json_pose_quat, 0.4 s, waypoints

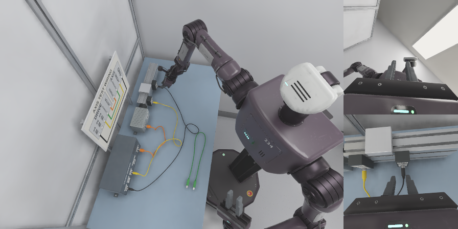R 218 -689 936, 38 -31 -87, -64 -77 0, 27. L 326 117 1396, -21 -52 83, -31 84 45, 24. Base. Camera 510 94 2149, -18 -41 -90, -88 47 -4
{"right": {"position": [0.218, -0.689, 0.936], "rotation": [0.085, 0.910, -0.327, 0.239], "gripper": 0.027}, "left": {"position": [0.326, 0.117, 1.396], "rotation": [0.948, 0.255, -0.142, 0.124], "gripper": 0.024}, "base": [0.000, 0.000, 0.000]}

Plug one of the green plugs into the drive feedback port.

{"right": {"position": [0.248, -0.551, 0.952], "rotation": [0.047, 0.950, -0.176, 0.253]}, "left": {"position": [0.325, 0.118, 1.396]}}
